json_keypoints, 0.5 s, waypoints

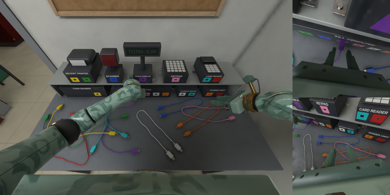R 428 -332 196, 58 36 -73, 53 -85 1, 35. L 551 61 70, 50 0 -86, 0 -100 1, 33. Base. Head 0 53. Camera 120 0 628, 60 0 -80, 0 -100 0
{"right": {"points": [358.1, -375.7, 283.2, 413.4, -309.3, 195.6, 442.5, -355.6, 195.9]}, "left": {"points": [490.8, 61.5, 174.1, 551.1, 34.7, 70.4, 550.9, 87.6, 70.1]}, "base": [0.0, 0.0, 0.000], "head": [0.001, 0.926]}

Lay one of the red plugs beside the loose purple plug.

{"right": {"points": [357.9, -375.6, 283.3, 413.3, -309.2, 195.6, 442.4, -355.5, 196.0]}, "left": {"points": [405.2, 107.5, 210.3, 465.3, 87.9, 104.9, 458.3, 140.4, 104.5]}, "base": [0.1, 0.0, 0.000]}
